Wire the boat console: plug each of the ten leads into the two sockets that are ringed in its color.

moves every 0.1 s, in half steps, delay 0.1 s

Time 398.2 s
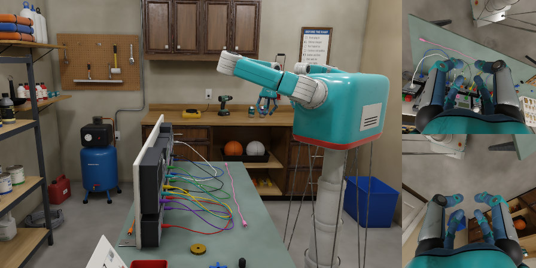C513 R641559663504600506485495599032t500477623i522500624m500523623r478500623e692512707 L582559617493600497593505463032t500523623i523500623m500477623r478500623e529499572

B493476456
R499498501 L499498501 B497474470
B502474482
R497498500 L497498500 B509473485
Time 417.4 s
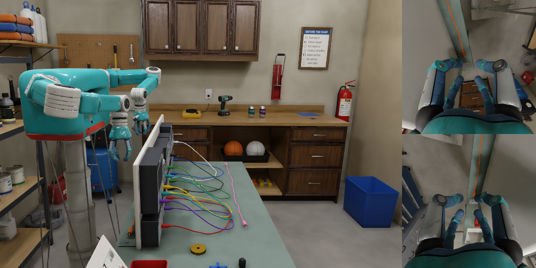C513 R420595527503599487579489440032t500477623i522500624m500523623r478500623e396528468 L418597650502599513419509442035t500525623i524500623m500476623r476500623e426520710

R501586419496506498500 L489588539503488495500e484554525
R503582428495504497500 L495582539503490495500e485546516
R507578438495504497500 L500576540502490496500
R515572447 L508566536502490496500
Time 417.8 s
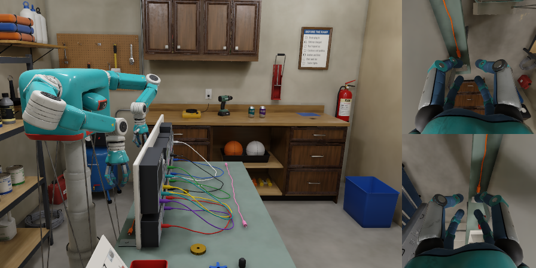C513 R421614511504599484576486437032t500477623i522500624m500523623r478500623e386534462 L417616659503599516424513436035t500525623i524500623m500476623r476500623e423532715

R521566457499504499500e498526504 L514560533503492497500
R526562463497504497500e507524507 L518558532503492497500
R529558466496502498500 L519554531501492499500
R524554470497502500500 L517550528501492499500
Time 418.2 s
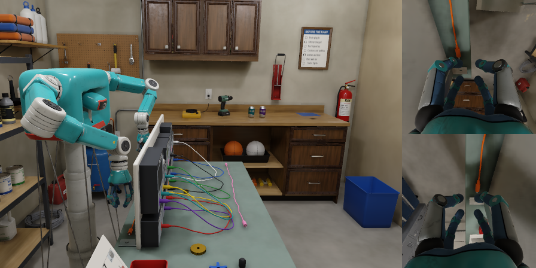C513 R426629501505598482574484435032t500477623i522500624m500523623r478500623e384539462 L420630666504598518429516431035t500525623i524500623m500476623r476500623e419539718

R520544474499502499500 L516542524501494499500
R514530482499502499500 L509528516501496499500
R508518491499502499500 L505514509
R503506495 L501504504
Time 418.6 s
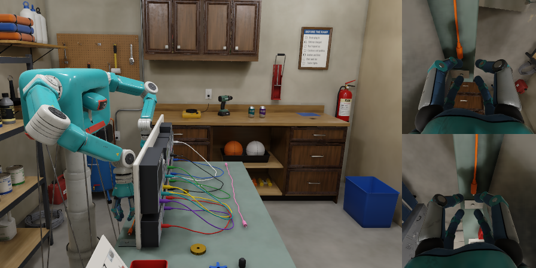C513 R430638497505598480573483434032t500477623i522500624m500523623r478500623e386545464 L423639671504598520432517429035t500525623i524500623m500476623r476500623e417544719

L499500501
hold
hold
hold
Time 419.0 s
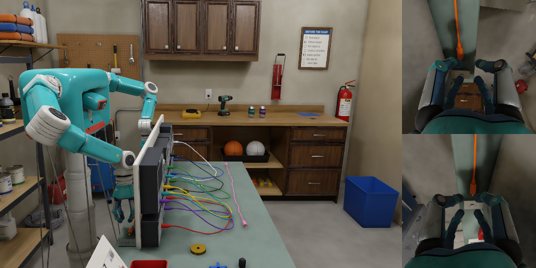C513 R431639496505598480573483434032t500477623i522500624m500523623r478500623e386545464 L423639671504598519432517429035t500525623i524500623m500476623r476500623e416544719

R501504504504500499500 L504504496497500500500t500498499i497500499m500503499r502500499
R504514507511500501500 L510510491492500499500t500493497i488500495m500512495r511500496
R506528513520500501500 L515522484483500499500t500498500i496500499m500504499r503500500
R509540516524500500500 L520532480477500499500t500493498i489500496m500511496r511500496e494512502
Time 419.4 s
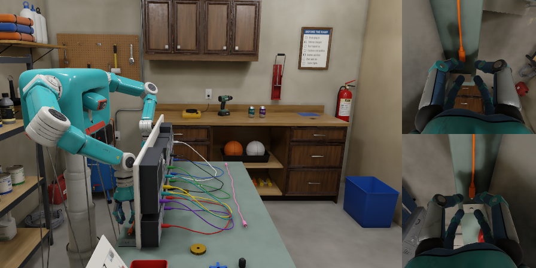C513 R432641497505599486573487433032t500477623i522500624m500523623r478500623e386546464 L425642670504599515432514428026t500521621i519500621m500481621r480500621e416545719

R506540513518500500500 L518536484480500499500t500502502i505500502m500495502r496500502
R502536506510500499500 L512534489487500498500i505500502m500495502
R500526503506500500500 L505526493494500500500i507500503
R497514503 L497518497
